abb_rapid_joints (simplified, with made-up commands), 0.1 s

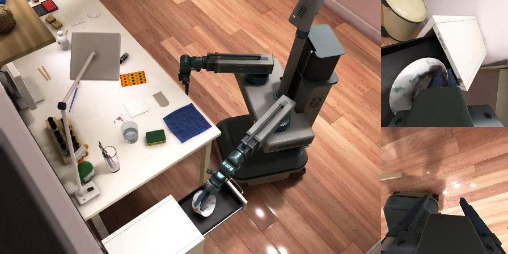R joints 14 26 2 0 -90 -14, 465 -275 556, 0 0 -100, 0 -100 0, 80. L joints 35 29 27 8 -42 55, 579 519 637, 66 36 -66, 72 -7 69, 10. Torso joints 305. Camera 805 1230 2432, -14 -54 -83, -97 22 1
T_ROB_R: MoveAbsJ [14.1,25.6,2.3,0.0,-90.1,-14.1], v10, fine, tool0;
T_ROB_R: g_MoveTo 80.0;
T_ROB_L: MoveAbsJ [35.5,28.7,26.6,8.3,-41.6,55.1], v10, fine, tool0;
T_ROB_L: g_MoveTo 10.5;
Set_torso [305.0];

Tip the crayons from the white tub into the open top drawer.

T_ROB_L: MoveAbsJ [37.1,29.9,27.8,11.2,-42.3,61.5], v150, fine, tool0;
T_ROB_L: g_MoveTo 6.2;
